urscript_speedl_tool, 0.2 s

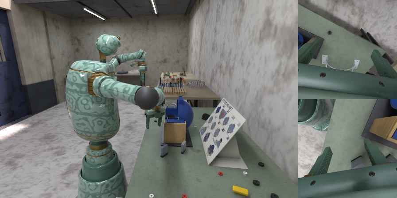R 21 417 946, -8 98 17, 89 0 45, 70. L -62 212 1443, 0 100 0, -15 0 99, 110. Base. Camera 1327, 0 26 97, 100 2 0

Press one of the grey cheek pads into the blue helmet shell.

speedl(in_tool([-0.190, -0.014, -0.029, 0.13, 0.21, -0.61]), a=5) # right
rq_move(93) # right
speedl(in_tool([0.000, 0.000, 0.000, 0.00, 0.00, 0.00]), a=5) # left
rq_move(0) # left
set_base([0.000, 0.000, 0.00])
